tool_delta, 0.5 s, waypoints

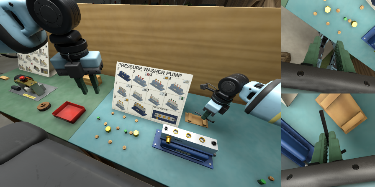R 323 445 309, -8 100 1, 76 5 64, 5. L -168 232 268, 0 100 0, 100 0 9, 28. Base. Camera 546, 0 68 73, 100 0 0

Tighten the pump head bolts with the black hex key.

R518525557446516442495 L500500500 B500500500
